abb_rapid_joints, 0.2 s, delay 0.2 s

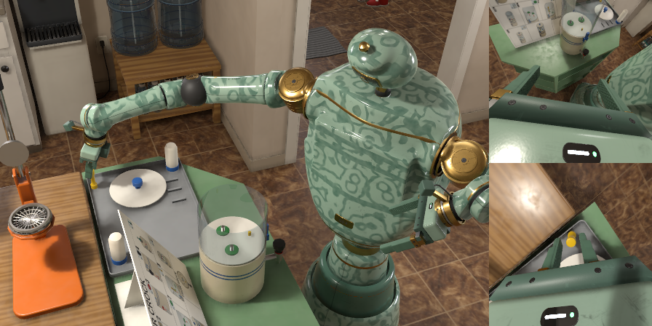R joints 61 69 -51 50 95 -90 -118, 461 -705 76, 12 -21 -97, -84 -55 1, 33. L joints 53 82 -16 139 -82 78 -34, 333 199 338, 26 -70 -66, -94 -35 0, 110. Torso joints 345. Base. Camera 1227 512 1266, -59 -48 -65, -64 77 2
T_ROB_R: MoveAbsJ [61.4,68.9,-51.3,50.1,95.1,-89.7,-118.1], vmax, fine, tool0;
T_ROB_R: g_MoveTo 33.4;
T_ROB_L: MoveAbsJ [52.7,82.2,-15.6,139.1,-81.9,78.5,-34.1], vmax, fine, tool0;
T_ROB_L: g_MoveTo 110.0;
Set_torso [345.1];
Set_base [0.0,0.0,0.0];

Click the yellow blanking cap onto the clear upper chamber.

T_ROB_R: MoveAbsJ [60.4,68.4,-51.4,49.4,94.6,-87.9,-118.9], vmax, fine, tool0;
T_ROB_L: MoveAbsJ [52.7,82.3,-15.6,139.1,-81.8,78.4,-34.1], vmax, fine, tool0;
Set_base [0.2,-0.1,0.0];
